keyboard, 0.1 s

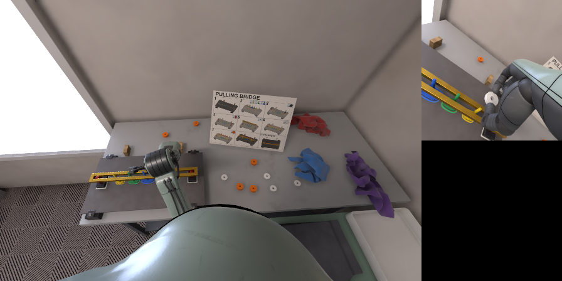R -174 658 376, -1 100 2, -7 -2 100, 13, tips 23 34 128, 24 78 130, 8 53 78, -13 50 70. Base. Head 10 53. Camera 828, 0 80 61, 100 0 0

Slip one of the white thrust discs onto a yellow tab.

> d1 f7 s1 x4
